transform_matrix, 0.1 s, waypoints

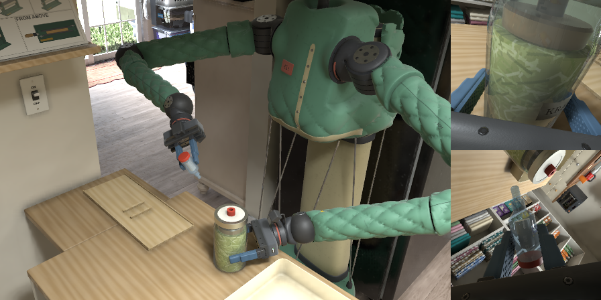R 671 134 259, 35 84 -41, -71 52 47, 30. L 643 297 61, 89 -42 -19, -43 -90 0, 91. Base. Camera 1210 1044 874, -52 -71 -48, -81 58 2
right matrix: -0.608 -0.712 0.351 0.671 -0.129 0.525 0.841 0.134 -0.784 0.466 -0.411 0.259; gripper: 0.030
left matrix: 0.171 -0.432 0.885 0.643 -0.079 -0.902 -0.425 0.297 0.982 0.002 -0.189 0.061; gripper: 0.091
base: 0.000 0.000 0.000

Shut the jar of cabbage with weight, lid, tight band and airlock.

right matrix: -0.381 -0.895 0.233 0.663 -0.230 0.336 0.913 0.182 -0.895 0.294 -0.334 0.274; gripper: 0.000
left matrix: 0.173 -0.436 0.883 0.643 -0.080 -0.900 -0.429 0.297 0.982 0.004 -0.191 0.061; gripper: 0.070
